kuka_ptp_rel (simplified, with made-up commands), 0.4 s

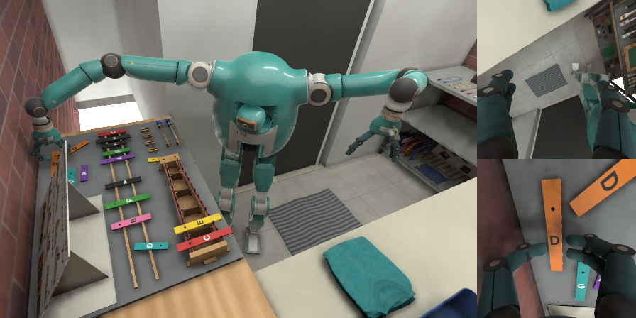R joints 53 100 -78 49 -53 63 17, 317 -780 860, 4 -6 -100, -50 86 -7, 26, tips 0 -22 130, 12 21 131, -12 21 131. L joints 14 107 23 115 -66 101 -55, 339 402 1080, 0 0 -100, 0 -100 0, 126, tips 0 75 145, 12 -74 147, -12 -74 147. Torso joints 453. Base. Camera 1109 -25 1646, -76 -2 -65, -9 99 8

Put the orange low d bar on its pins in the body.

R: PTP_REL {A1 -0.54, A2 -1.37, A3 -0.01, A4 -1.82, A5 0.49, A6 -0.20, A7 -0.88}
L: PTP_REL {A1 -0.01, A2 0.10, A3 -0.05, A4 -0.01, A5 0.05, A6 -0.09, A7 -0.02}
